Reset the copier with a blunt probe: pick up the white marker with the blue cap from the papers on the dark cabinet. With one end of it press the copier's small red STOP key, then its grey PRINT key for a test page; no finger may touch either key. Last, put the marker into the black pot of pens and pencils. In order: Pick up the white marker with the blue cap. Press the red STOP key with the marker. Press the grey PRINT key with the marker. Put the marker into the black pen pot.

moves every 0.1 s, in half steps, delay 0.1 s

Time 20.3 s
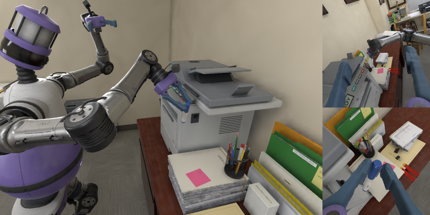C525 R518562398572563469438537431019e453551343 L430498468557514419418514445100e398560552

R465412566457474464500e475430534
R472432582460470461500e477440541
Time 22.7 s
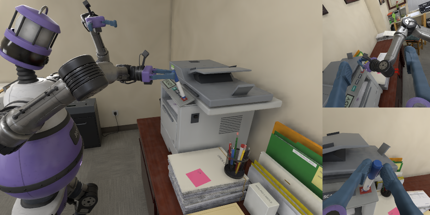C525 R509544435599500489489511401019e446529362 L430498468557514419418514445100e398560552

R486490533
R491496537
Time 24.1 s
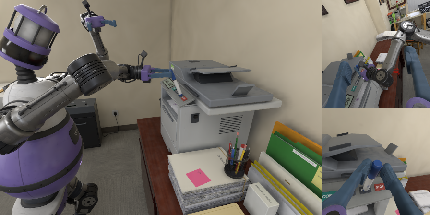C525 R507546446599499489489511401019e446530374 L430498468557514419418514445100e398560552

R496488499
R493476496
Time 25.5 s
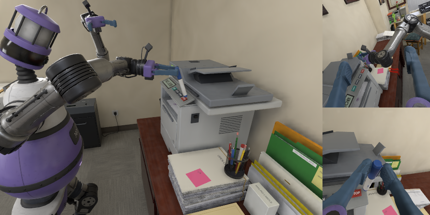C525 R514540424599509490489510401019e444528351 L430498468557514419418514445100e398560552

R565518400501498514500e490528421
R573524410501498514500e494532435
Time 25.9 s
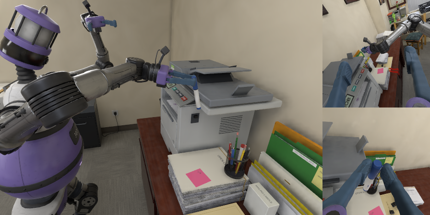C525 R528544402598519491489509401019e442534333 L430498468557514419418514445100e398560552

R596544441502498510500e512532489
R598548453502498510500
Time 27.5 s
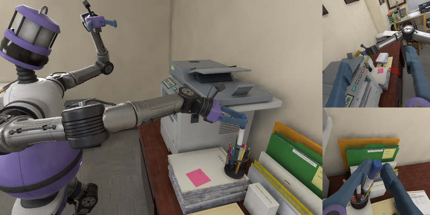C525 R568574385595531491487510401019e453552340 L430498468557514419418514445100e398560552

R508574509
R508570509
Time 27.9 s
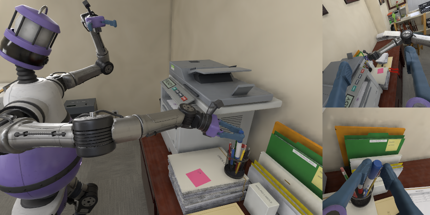C525 R569591387595531491487511401019e455560343 L430498468557514419418514445100e398560552

R503546505
R503542505
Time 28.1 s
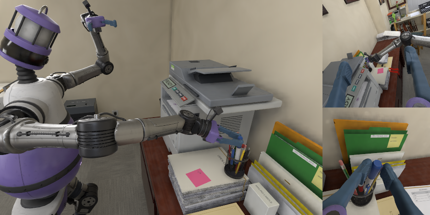C525 R570595387595531491487511401019e456563344 L430498468557514419418514445100e398560552

R504538504
R504536504
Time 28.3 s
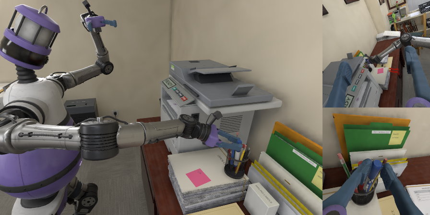C525 R570601388595531491487511401019e457565345 L430498468557514419418514445100e398560552

R503530503
R500518503
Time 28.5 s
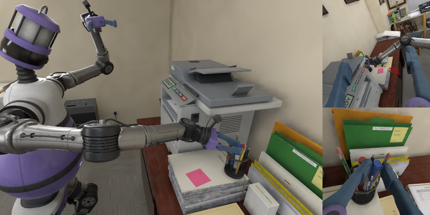C525 R571605388595531491487511401019e457568347 L430498468557514419418514445100e398560552

hold
hold
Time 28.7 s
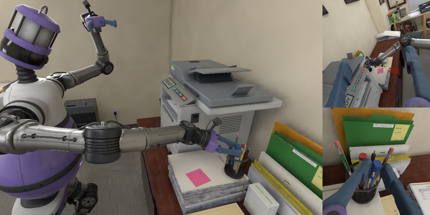C525 R571608389595531491487511401019e457569347 L430498468557514419418514445100e398560552

R500500500
R500500500499500501510
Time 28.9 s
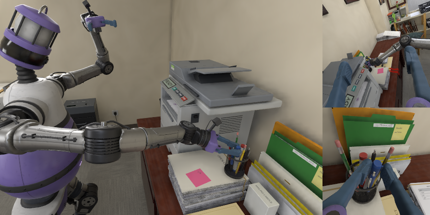C525 R571608389595531491487511401019e457569347 L430498468557514419418514445100e398560552

R500500500500500500508
R500500500500500500500
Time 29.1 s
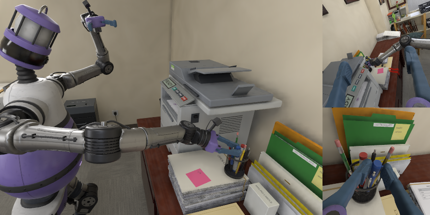C525 R571608389594531491487510401019e457569347 L430498468557514419418514445100e398560552

hold
R497498500
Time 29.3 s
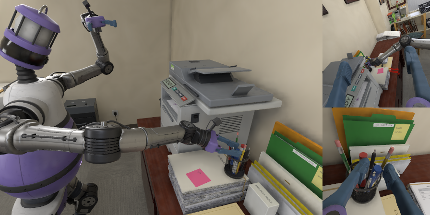C525 R571608389594531491487510401027e457569347 L430498468557514419418514445100e398560552

R486486501
R473474500
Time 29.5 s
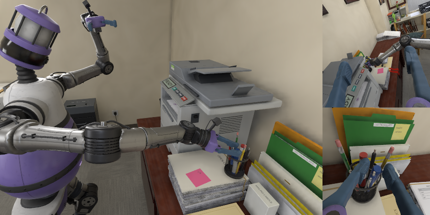C525 R570607389594531491487510401027e457569347 L430498468557514419418514445100e398560552

R465464501
R457462500500500500511e487466467
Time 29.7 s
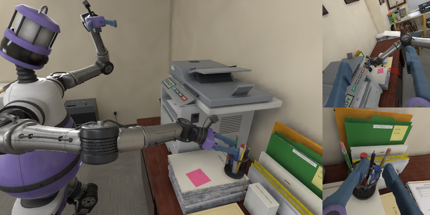C525 R567604389595531491487510401027e456567344 L430498468557514419418514445100e398560552

R449460497
R440460492500500500531
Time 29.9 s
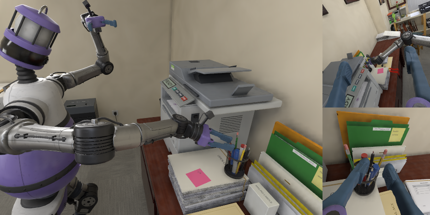C525 R563601389595531491487510401028e455563340 L430498468557514419418514445100e398560552

R431462490
R427468489500500500518
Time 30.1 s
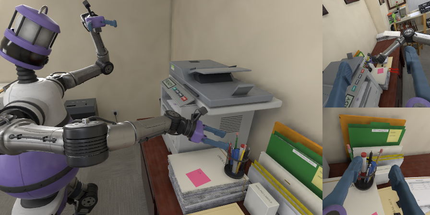C525 R555595388595531491487510401059e453560335 L430498468557514419418514445100e398560552

R438474488e477478460
R456480490 L500500500
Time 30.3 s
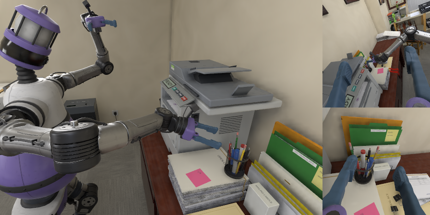C525 R547592387595531491487510401070e450558329 L430498468557514419418514445100e398560552

R477490496
hold
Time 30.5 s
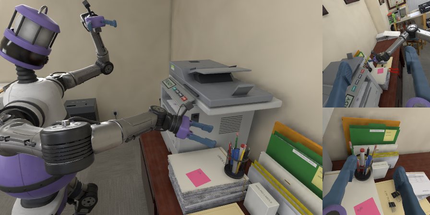C525 R543590386595531491487510401070e448556326 L430498468557514419418514445100e398560552

hold
hold
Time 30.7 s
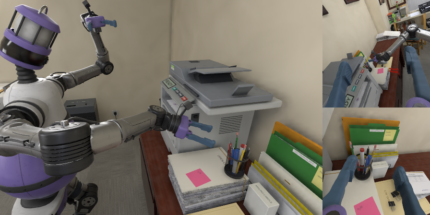C525 R542590386595531491487510401070e447556325 L430498468557514419418514445100e398560552

hold
hold
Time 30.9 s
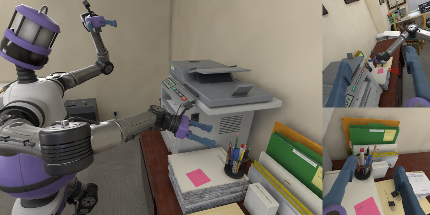C525 R542590386595531491487510401070e447556325 L430498468557514419418514445100e398560552

hold
hold
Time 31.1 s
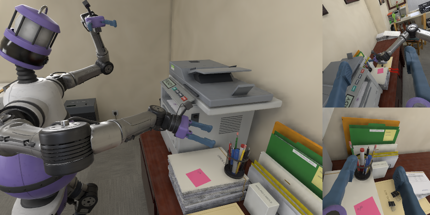C525 R542590386595531491487510401070e447556325 L430498468557514419418514445100e398560552

hold
hold
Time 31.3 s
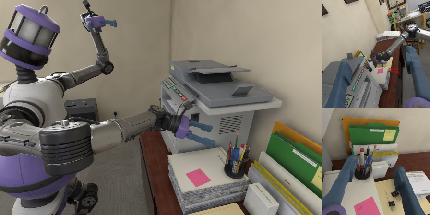C525 R542590386595531491487510401070e447556325 L430498468557514419418514445100e398560552

hold
hold
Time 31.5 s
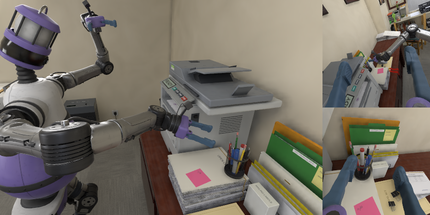C525 R542590386595531491487510401070e447556325 L430498468557514419418514445100e398560552

done
